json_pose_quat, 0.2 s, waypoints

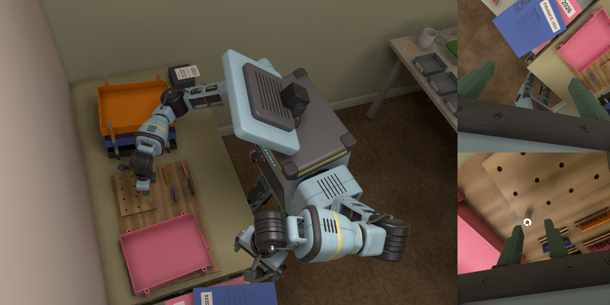R 509 -178 126, 0 -1 -100, -40 -92 1, 32. L 358 371 569, 1 0 -100, 45 -89 1, 110. Base. Camera 649 627 1611, -29 -47 -83, -91 42 8
{"right": {"position": [0.509, -0.178, 0.126], "rotation": [0.003, 0.979, -0.205, -0.001], "gripper": 0.032}, "left": {"position": [0.358, 0.371, 0.569], "rotation": [0.003, 0.973, 0.232, 0.002], "gripper": 0.110}, "base": [0.000, 0.000, 0.000]}

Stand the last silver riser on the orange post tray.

{"right": {"position": [0.505, -0.162, 0.104], "rotation": [0.002, 0.979, -0.205, 0.000]}, "left": {"position": [0.358, 0.370, 0.569]}}
